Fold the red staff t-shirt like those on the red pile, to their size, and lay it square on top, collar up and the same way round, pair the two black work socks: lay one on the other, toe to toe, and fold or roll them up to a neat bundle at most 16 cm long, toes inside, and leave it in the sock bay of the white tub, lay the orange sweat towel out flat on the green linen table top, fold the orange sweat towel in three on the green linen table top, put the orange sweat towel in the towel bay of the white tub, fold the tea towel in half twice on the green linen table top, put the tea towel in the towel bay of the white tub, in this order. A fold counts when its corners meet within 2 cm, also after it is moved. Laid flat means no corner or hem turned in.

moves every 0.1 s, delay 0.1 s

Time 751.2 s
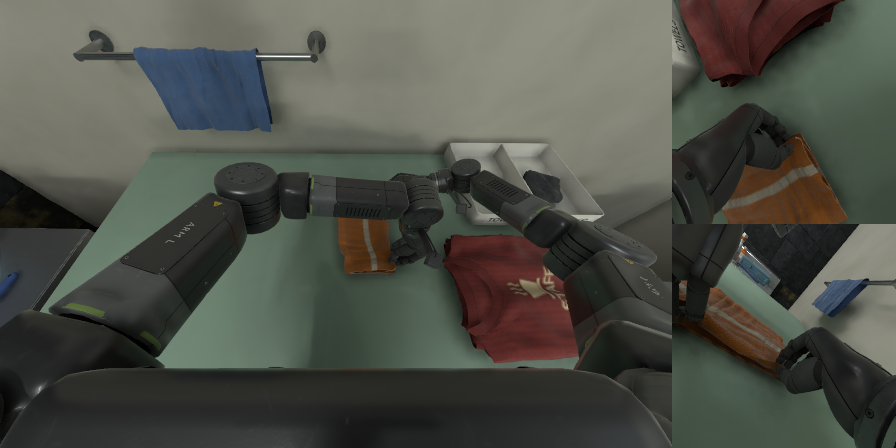C557 R535641360450587503414450503000t518546620i522561626m504560626r488553622l472555610e602589291 L534641313450587495414450492002t517458622i520440625m504442625r487447622l473445609e459576313 E500554

hold
R500499499500500498500t500512495i498485494m500491496 L500499499500500498500t501480490i500516494m500508497
R501499499500500496500t500510496i498486495m500492497 L501499499500500496500t500491496i500510497m500504498r500497500l500497500e494508499
R502499499500500493500t499505498i499489496m500494497r500502500l500501500 L502499499501500493500t499504501i501503499m500499500r500494500l500494500
R502499499500500491500t499495502i500495498m500498498r500506500l500506500 L502500499501500491500t498509502i501500500m500498500r500493500l500493500
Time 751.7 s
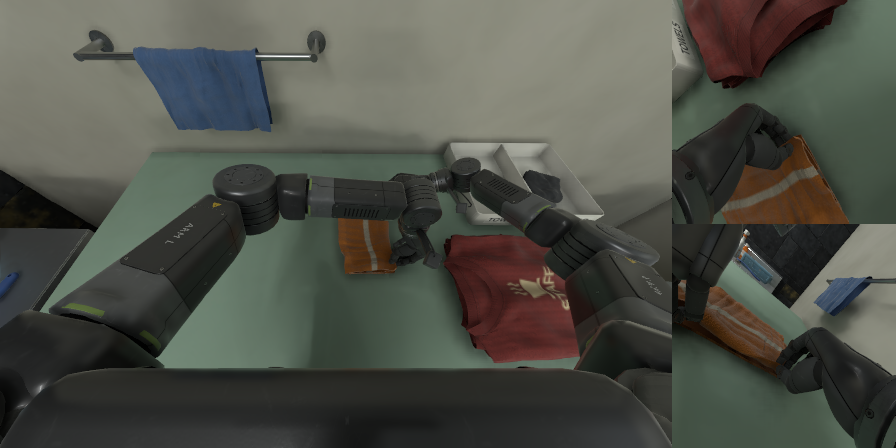C557 R536641360453588502412453503000t517546621i521561626m504560626r488553622l472555610e602588291 L534641313453588495412453492003t517458623i521440626m504442625r487445622l473443609e459577313 E500554

R503499499500500490500t498486503i500501499m500502499r500508500l500509500 L503500499501500490500t498512502i500497500m500496500r500493500l500493500
R504499499499500490500t498487504i500501500r500507500l500506499 L503500499501500489500t498509501i500497500m500497500r500496500l500497500
R504499499499500490500t498486502i500506500m500506500r500508500l501507500 L504499500501500490500t499507500i500495500m500495500r500495500l500495500
R504499499500500491500t499495501i500503500m500503500r500504500l501504500 L504499499501500491500t500501500i500498500m500498500r500498500l500498500
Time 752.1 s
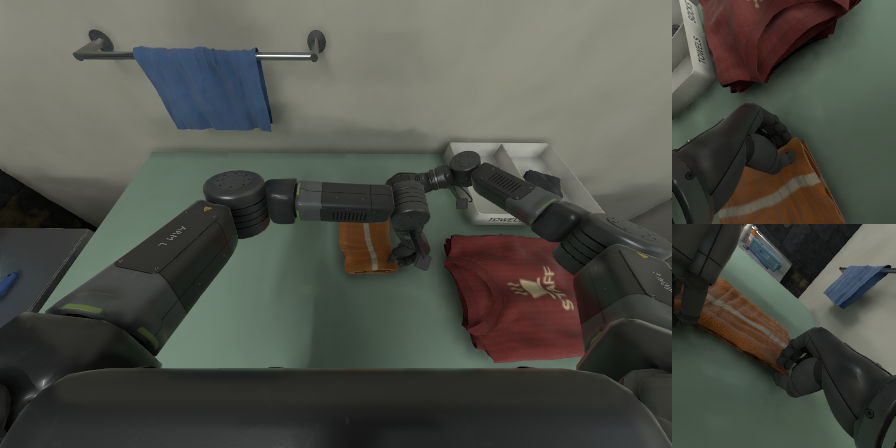C557 R538641360465593502407464504014t515533624i521561625m504562625r488561622l472563609e603584292 L537641313465594497407465491017t515470624i521438625m504438625r487438622l473436609e453581313 E500554

R504499499500500493500t500494500i500506500m500505500r500506500l500506500 L504499499501500493500t500503500i500495500m500495500r500495500l500494500
R504498499500500494500t500499500i500502501m500502501r500502500l500502500 L503499499501500494500t500502500i500498500m500498500r500497500l500497500
R502497499500500495500t500495500i500505500m500506500r500505500l500506500 L502497500500500495500t500505500i500495500m500495500r500494500l500494500
R501494499500500495500t500498500i500502500m500502500r500502500l500502500 L502495499500500495500t500502500i500498500m500498500r500498500l500498500
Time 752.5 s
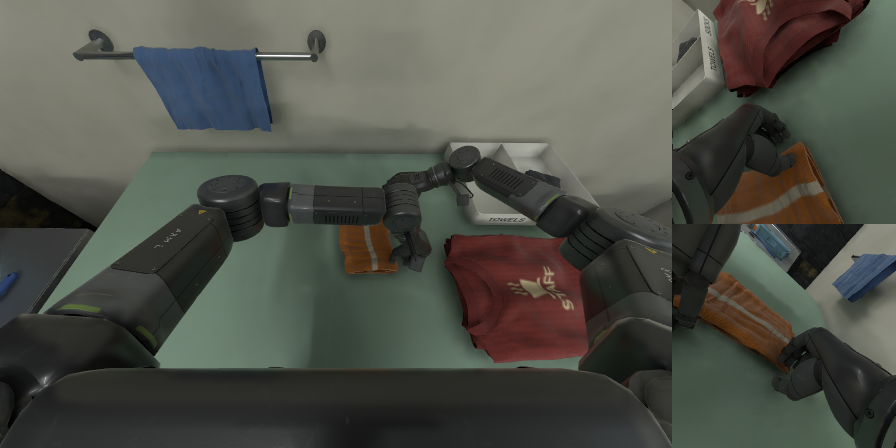C557 R540641360473596502404473504025t515527625i521567625m504566625r488567622l472569609e604581293 L538641314473596498404473491024t515473624i521433625m504433625r487433622l472431609e450583312 E500554

R500490499500500495500t500495500i500505500m500505500r500505500l500505500 L500491499501500495500t500504500i500495500m500495500r500496500l500496500
R499486499500500495500m500503500 L498487499501499495500i500497500m500497500r500497500
R498487499500501496500 L497487499501499495500
R496489500500503496500m500501500 L496489499500498496500t500502500i500499500m500499500r500498500l500498500
